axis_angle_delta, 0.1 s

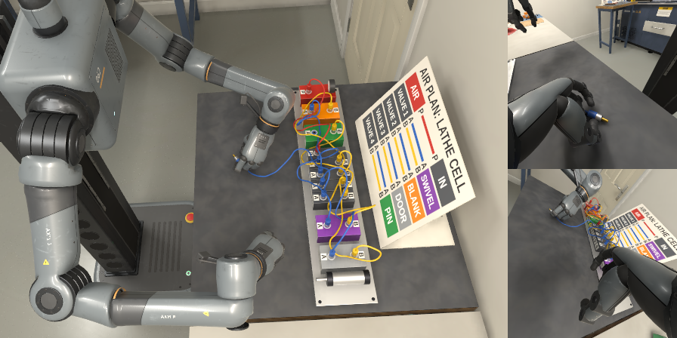R 438 -345 121, 0 1 -100, 57 82 1, 39, tips 17 8 115, 27 84 117, 6 44 75, -13 40 66. L 386 14 13, -43 18 -88, 19 98 11, 14, tips 17 -25 107, 26 -67 109, 6 -44 75, -13 -40 66. Base. Camera 453 -737 1137, -2 54 -84, 100 -3 -5

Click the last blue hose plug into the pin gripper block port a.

right position: 0.0 0.0 0.0; gripper: 4.0; thumb: 0.0 0.0 0.0; index: 0.0 0.0 0.0; middle: 0.0 0.0 0.0; ring: 0.0 0.0 0.0
left position: 0.1 -0.1 0.3; rotation: 0.00 0.00 -1.00 8.9; gripper: 1.4; thumb: 0.0 0.0 0.1; index: 0.0 -0.1 0.0; middle: 0.0 0.0 0.0; ring: 0.0 0.0 0.0
